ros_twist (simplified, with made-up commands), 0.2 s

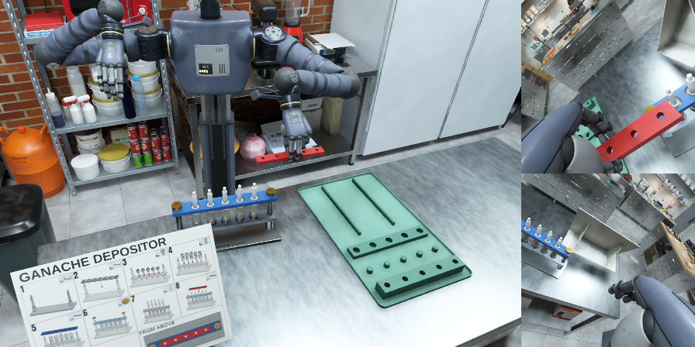R 379 -270 401, 0 0 -100, 100 0 0, 96, tips 15 -12 123, 21 106 124, 4 106 125, -13 107 122, -28 104 102. L 553 231 251, -1 1 -100, -98 -21 0, 24, tips 15 -26 124, 23 -65 125, 7 -65 125, -10 -43 56, -22 -42 51. Base. Camera 1513 35 914, -79 9 -60, 9 100 2

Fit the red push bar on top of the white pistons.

right_twist: {linear: {x: 0.000, y: 0.000, z: 0.000}, angular: {x: 0.00, y: 0.00, z: 0.00}}
right_gripper: {position: 0.096}
right_thumb: {thumb_x: 0.000, thumb_y: 0.000, thumb_z: 0.000}
right_index: {index_x: 0.000, index_y: 0.000, index_z: 0.000}
right_middle: {middle_x: 0.000, middle_y: 0.000, middle_z: 0.000}
right_ring: {ring_x: 0.000, ring_y: 0.000, ring_z: 0.000}
right_little: {little_x: 0.000, little_y: 0.000, little_z: 0.000}
left_twist: {linear: {x: 0.099, y: -0.219, z: -0.001}, angular: {x: 0.00, y: -0.02, z: -0.04}}
left_gripper: {position: 0.010}
left_thumb: {thumb_x: 0.000, thumb_y: 0.000, thumb_z: 0.000}
left_index: {index_x: 0.000, index_y: 0.000, index_z: 0.000}
left_middle: {middle_x: 0.000, middle_y: 0.000, middle_z: 0.000}
left_ring: {ring_x: 0.000, ring_y: 0.000, ring_z: 0.000}
left_little: {little_x: 0.000, little_y: 0.000, little_z: 0.000}
cmd_vel: {linear: {x: 0.000, y: 0.000}, angular: {z: 0.00}}
